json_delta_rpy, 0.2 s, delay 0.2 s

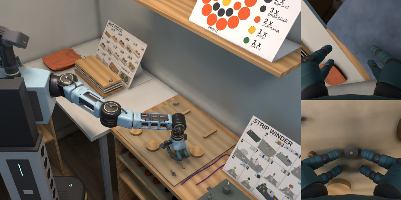R -126 -750 11, 0 0 -100, 87 50 0, 33, tips 19 -25 109, 19 25 109, -19 24 109, -19 -25 109. L 431 167 160, 3 -31 -95, 1 95 -31, 77, tips 19 47 131, 19 -47 131, -19 -47 131, -19 47 131. Base. Camera -1239 -587 1257, 78 -2 -63, -2 -100 1

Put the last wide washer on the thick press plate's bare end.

{"right": {"grip": 0.20}, "left": {"grip": 0.70}}
